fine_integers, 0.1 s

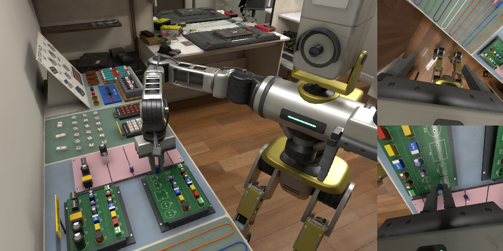R 346 -315 56, 0 -1 -100, 91 -42 0, 14. L 361 180 327, 0 0 -100, 0 -100 0, 110. Base. Camera 742 162 639, -62 -54 -57, -66 75 0
34633,-31485,5552,26442,16876,-46,1434,36082,18010,32667,31388,19,-19,11000,0,0,0

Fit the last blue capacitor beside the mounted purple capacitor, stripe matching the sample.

32874,-29181,5052,26496,16922,-73,31,36074,18006,32689,31387,17,-12,11000,-16,-1,0
